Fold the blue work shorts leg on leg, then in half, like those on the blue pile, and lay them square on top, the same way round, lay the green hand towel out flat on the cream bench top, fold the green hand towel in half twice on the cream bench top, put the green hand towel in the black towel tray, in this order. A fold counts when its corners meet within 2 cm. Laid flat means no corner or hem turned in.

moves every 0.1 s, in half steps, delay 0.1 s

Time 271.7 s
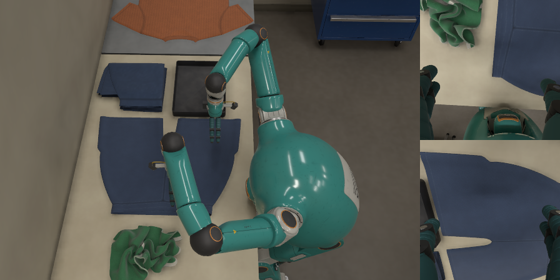C554 R505860525499600500500500400126t500425646i512574647m488574647e544806590 L473844449499600500500500600126t500575645i512426647m488426647e498805382

hold
B498498500
B494494500
B489489500
B484483500
B479477500
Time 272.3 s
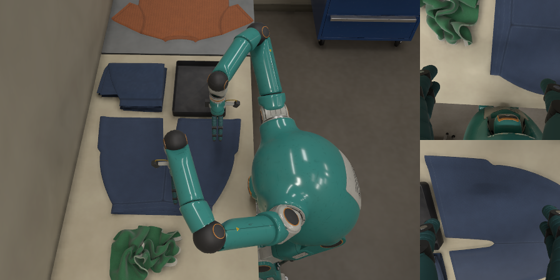C554 R509860528499600500500500400126t500425646i512574647m488574647e547806592 L476844452500600501500499600126t500575645i512426647m488426647e501805384

B475473500
B471470500
B469468500
B467466500
B467465500
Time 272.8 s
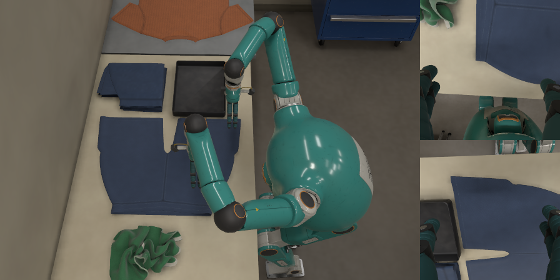C554 R522860543499600500500500400126t500425646i512574647m488574647e561806607 L489844466499600501500499600126t500575645i512426647m488426647e515805399

B467465500
B468466500
B470469500
B474472500
B477476500
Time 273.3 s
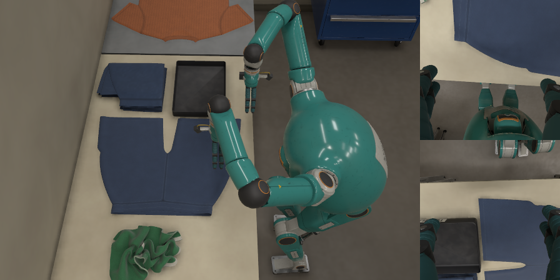C554 R542860563499600500500500400126t500425646i512574647m488574647e579806626 L509843487499600500500500600126t500575645i512426647m488426647e533805418

B481480500
B486485500
B492491500
hold
hold
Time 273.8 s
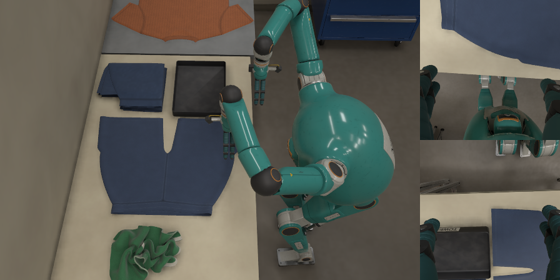C554 R550860572499600500500500400126t500425646i512574647m488574647e588806636 L517843496499600500500500600126t500575645i512426647m488426647e543805428

hold
hold
hold
hold
hold
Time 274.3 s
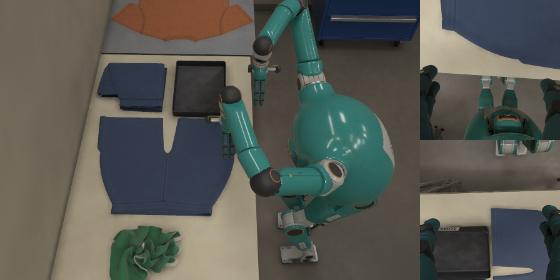C554 R550860571499600500500500400126t500425646i512574647m488574647e588806636 L517844495499600500500500600126t500575645i512426647m488426647e542805428

hold
R497500501
R494502504499504502500
R487506505499508506500
R480508506500512509500
R474508510500516511500
R466510513499520513500
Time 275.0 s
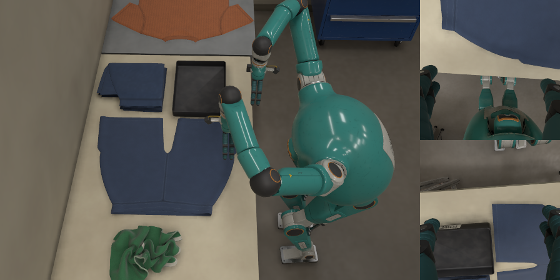C554 R547861572495600500494499400126t500425646i512574647m488574647e588807636 L517844495499600500500500600126t500575645i512426647m488426647e542805428

R459514517497522516500e506506507
R453516521496526518500e507508510
R450516523497528521500e506512511
R445516525496530524500e503514512
R439514527493532525500e504516515
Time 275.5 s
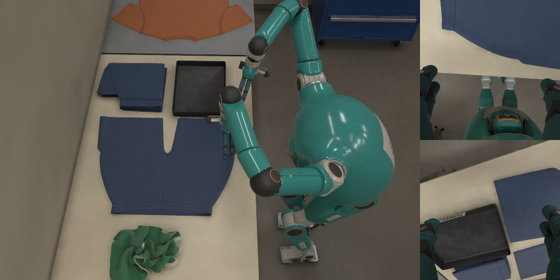C554 R534865577480598500472494404126t500425646i512574647m488574647e589809639 L517844495499600500500500600126t500575645i512426647m488426647e542805428

R438516529490534526500e504518515
R438516531489534528500e504520515
R436516530488532532500e504520515
R437516528486532531500e503522517
R437516527483530532500e501526518
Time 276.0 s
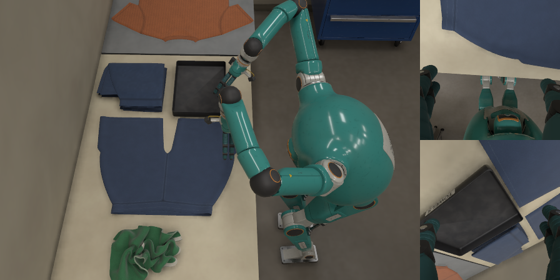C554 R516869586456590501448475419126t500425646i512574647m488574647e590814643 L517843495499600500500500600126t500575645i512426647m488426647e542805428

R439516523479526532500e501528518
R444514516477524531500e501528518
R446512508473520531500e499530517
R441496489466508537500e498534519
R437466460459494543500e495538520
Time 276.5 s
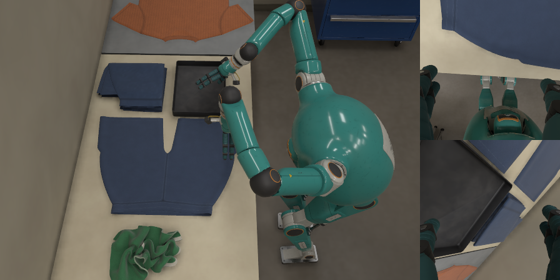C554 R501872591434575498441447439126t500425646i512574647m488574647e590821647 L517844495499600500500500600126t500575645i512426647m488426647e542806428

R440442438454480543500
R452428426455470541500
R468424420458462540500
R488428415459456536500
R509438412464450530500e476538509
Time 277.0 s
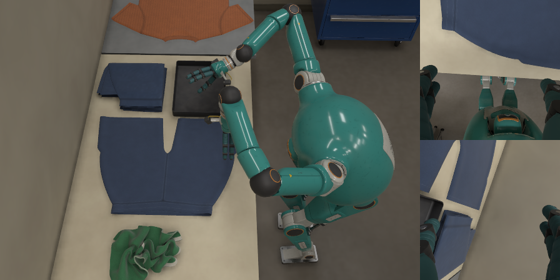C554 R485856574416534458480408466126t500425646i512574647m488574647e587832652 L517843495499600500500500600126t500575645i512426647m488426647e542805428

R529448412471446526500e472530503
R548458410479442523500
R566470413490438522500
R583466419501434531500
R599470426513432543500
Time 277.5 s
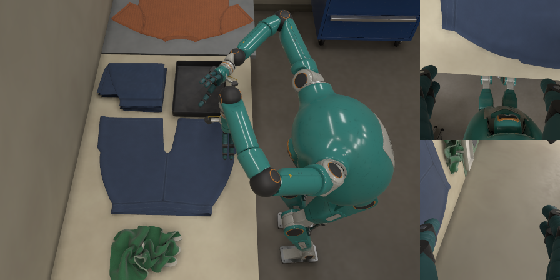C554 R494843551441503419512402487126t500425646i512574647m488574647e579841652 L517844495499600500500500600126t500575645i512426647m488426647e542805428

R609486438523432550500
R608504455530436551500
R601524471533438548500e469490486
R589542488537440543500e469488486
R575552503542446543500e469486482
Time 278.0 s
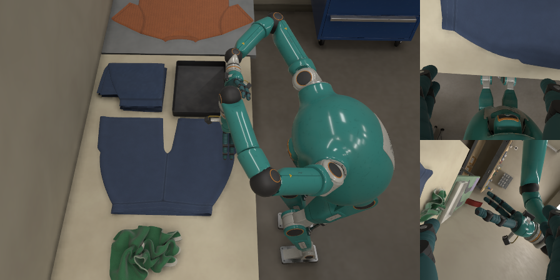C554 R526841533503513401562422492126t500425646i512574647m488574647e571841649 L517843495499600500500500600126t500575645i512426647m488426647e542805428

R558558517545452540500e472484483
R541560530547456537500e473478481
R526560540549460533500e475478482
R512558547550466531500e479478484
R499556550550474529500e478480481
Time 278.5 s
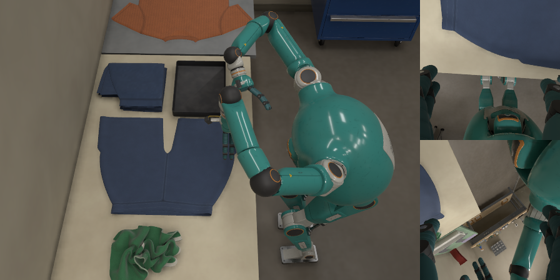C554 R541859539531559425588453499126t500425646i512574647m488574647e564836645 L517844495499600500500500600126t500575645i512426647m488426647e542805428

R490548551550480529500e480480482
R484540550547484528500e482478481
R478530549544488524500e486476483
R474520548540492523500e488476483
R474512543535494520500e491480487
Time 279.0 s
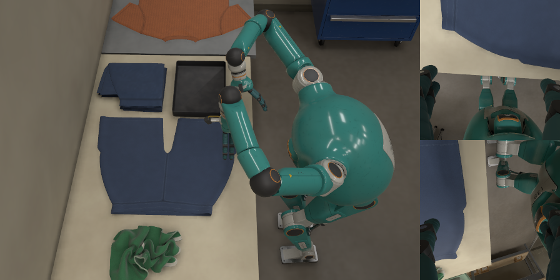C554 R538872554521591465597478500126t500425646i512574647m488574647e559830640 L517844495499600500500500600126t500575645i512426647m488426647e542806428

R474506539531496518500e492484490
R476502533528496517500e491486487
R481500529524498515500e495486491
R483498523518500513500
R487496518513500510500
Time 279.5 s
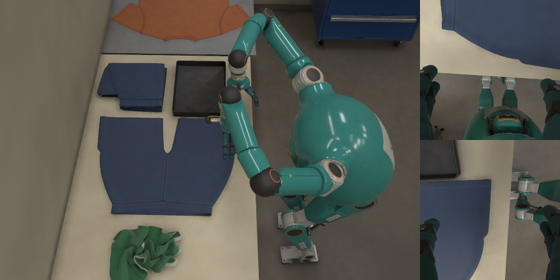C554 R531874565505600493600495499126t500425646i512574647m488574647e557826637 L517844495499600500500500600126t500575645i512426647m488426647e542805428

R492498512508498506500
R496498505
R497500501502500501500
R500500500
hold
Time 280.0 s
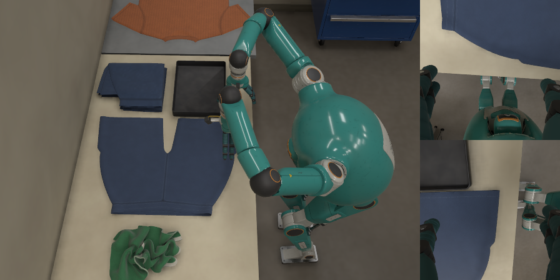C554 R528873568500600500600500500126t500425646i512574647m488574647e557825637 L517844495499600500500500600126t500575645i512426647m488426647e542805428

hold
R500502500t500507500i500493500m500493500 L497504497500496500500t500493500i500507500m500507500
R500506500t500512500i500488500m500488500 L495512491500490500500t500488500i500512500m500512500
R500508500t500511500i500489500m500489500 L492518488500484500500t500488500i500512500m500512500
R499510497t500509499i500490499m500490499 L490524484500478500500t500490500i500511500m500511500
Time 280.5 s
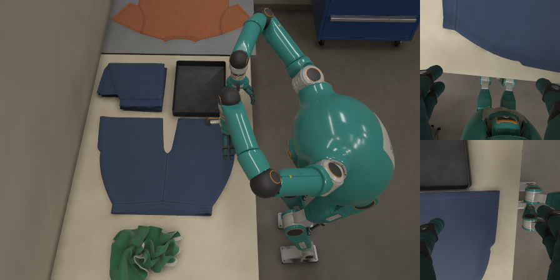C554 R528874568500600500600500500114t500433646i512565647m488565647e557825637 L516845494499600500495499600115t500567646i512435647m488435647e543806427

R499514497t500507500i500489500m500489500 L488528479500474500500t500493500i500511500m500511500
R501514498t500506500i500489500m500489500 L487532476500472500500t500495500i500511500m500511500
R500514500t500506500i500488500m500488500 L487534476500470500500t500495500i500511500m500511500
R498516499t500506500i500489500m500489500 L487534476500470500500t500494500i500511500m500511500
R498516499t500507500i500489500m500489500 L484534477500470500500t500493500i500511500m500511500
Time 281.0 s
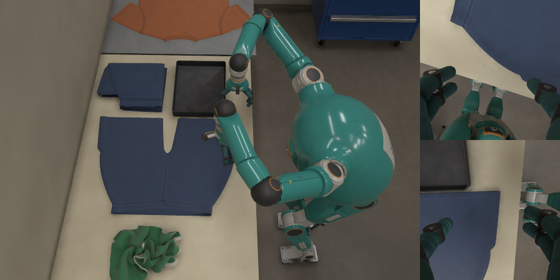C554 R528878568500600500600500500088t500444646i512549647m488549647e556826637 L513854488499600500469499595089t500557646i512450647m488450647e543809422

R499516497t500508500i500488500m500488500 L485534476500468500500t500492500i500511500m500511500
R501514498t500509500i500488500m500488500 L487534476500468500500t500491500i500512500m500512500
R500514500t500509500i500489500m500489500 L485534476500470500500t500491500i500511500m500511500e507506485
R498516499t500509500i500495500m500495500 L484534477500470500500t500491500i500505500m500505500
R498516499t500509500i500496500m500496500 L487532476500470500500t500491500i500505500m500505500
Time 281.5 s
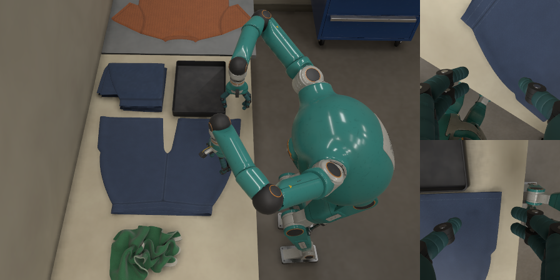C554 R528882568500600500600500500061t500455646i512533647m488533647e555827637 L508863481500600500442499582061t500545646i512466647m488466647e544812417

R501514498t500511500 L485534476500470500500t500489500
R501514498t500503499i500495499m500495499 L485534476500470500500t500498499i500504499m500504499
R498516499t500511498i500489498m500489498 L487534476498470499500t500489498i500510498m500511498
R498516499t500503500i500498500m500498500e500498500 L487534476497468501500t500497499i500502499m500502499
R498516499t500512498i500494499m500494499 L486534478500468500500t500488498i500507499m500506499
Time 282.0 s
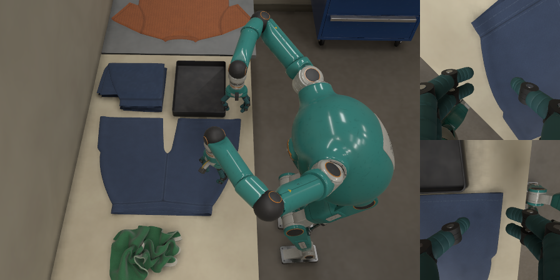C554 R528886567500600500600500500041t500467645i512526646m488526646e554829637 L504873475500600500421500561042t500533645i512473646m488474646e545816413

R501514498t500499501i500506501m500506501 L485534476500470500500t500500501i500495501m500495501
R501514498 L485534476500470500500
R498516499 L485534476500470500500
R498516499 L485534476499470502500
R501514498i500501500m500501500 L486534478499470502500
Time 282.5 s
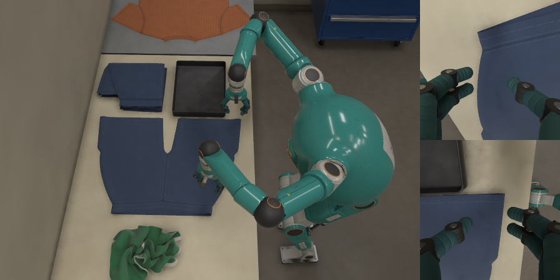C554 R527891567500600500600500500044t500469646i512530647m488530647e554830637 L500882468500600500406500535043t500531646i512470647m488471647e545820410

R501514498 L487534476500470500500m500499500e503506493
R498516499 L487532476500470500500
R498514499 L488528479500472500500
R498510499 L488526483500476500500
R500508500 L491520487500484500500
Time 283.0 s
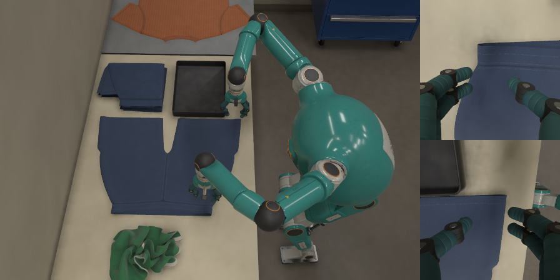C554 R527895567500600500600500500045t500468646i512531647m488531647e553831636 L496891462500600500400500508044t500531646i512470647m488470647e546823408

R500506500 L493512490500490500500
L498506495500494500500
hold
R500500500
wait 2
R498502499 L498504499
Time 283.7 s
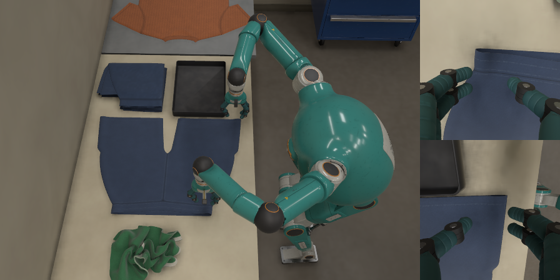C554 R527896566500600500600500500045t500468646i512531647m488531647e552832636 L495893460500600500400500501044t500531646i512470647m488470647e546824407

R496504498 L496508500
R495508498 L492512499
R493512497 L491516496
R495516498 L493522497
R496518498 L495526498
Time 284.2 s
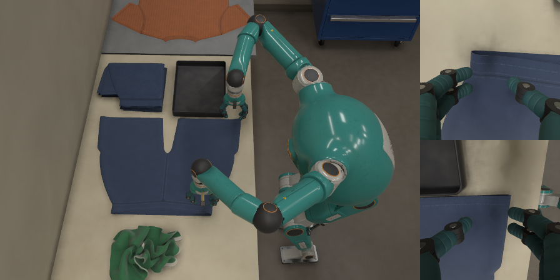C554 R526898566500600500600500500045t500468646i512531647m488531647e551833636 L493897460500600500400500501044t500531646i512470647m488470647e545825407

R498522499 L496528498
R498524499 L500528500
R500522500 L502526501
R500520500 L501520498
R500516500 L500514500
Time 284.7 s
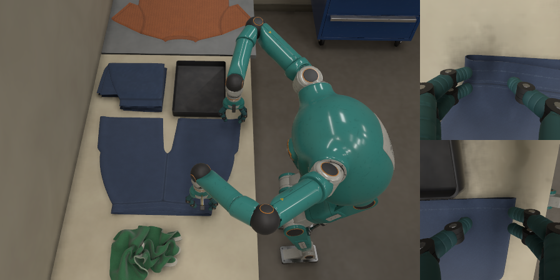C554 R525904566500600500600500500045t500468646i512531647m488531647e550835635 L493904460500600500400500501044t500531646i512470647m488470647e543828408

R500512500 L500510500
hold
hold
L500500500
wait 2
R500502500 L500502500
R500504500 L500506500
